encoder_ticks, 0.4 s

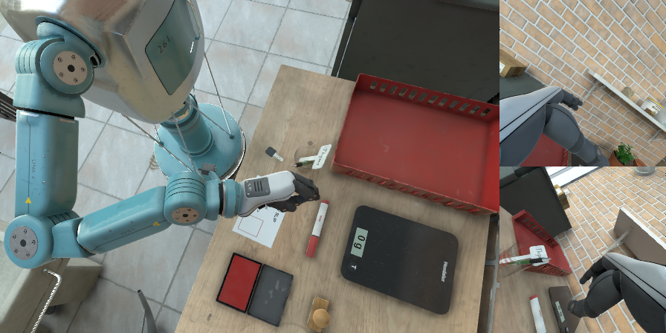R joints 30 68 -20 121 47 -33 10, 567 -292 136, 62 6 -79, 65 53 55, 23, tips 15 21 125, 15 74 126, 6 44 74. L joints 79 21 -33 136 32 -89 125, 474 14 412, 35 -93 -15, -94 -35 -5, 96, tips 15 12 123, 21 -106 124, 4 -106 125. Torso joints 245. Camera 557 -419 679, -19 28 -94, 93 35 -9
2394,2820,1824,3430,2579,1676,2157,23,15,21,125,15,74,126,6,44,74,2944,2292,1669,3600,2417,1039,3471,96,15,12,123,21,-106,124,4,-106,125,245

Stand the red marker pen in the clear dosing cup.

2502,2818,1766,3284,2835,1633,2089,19,15,24,124,15,71,126,6,44,74,2944,2292,1669,3600,2417,1039,3470,96,15,12,123,21,-106,124,4,-106,125,245
